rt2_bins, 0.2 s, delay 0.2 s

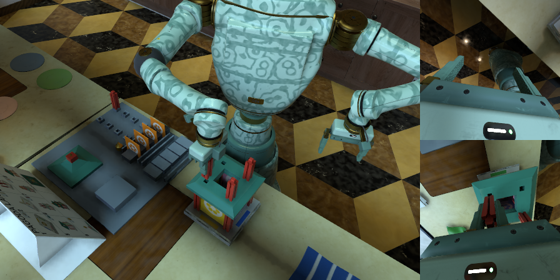R 542 -94 256, 0 0 -100, -91 41 0, 22. L 348 296 218, -1 -1 -100, 0 -100 1, 110. Base. Camera 1108 12 1009, -66 -12 -74, -23 97 5

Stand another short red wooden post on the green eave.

0 128 128 128 128 128 128 255 128 128 128 128 128 128 0 128 128 128
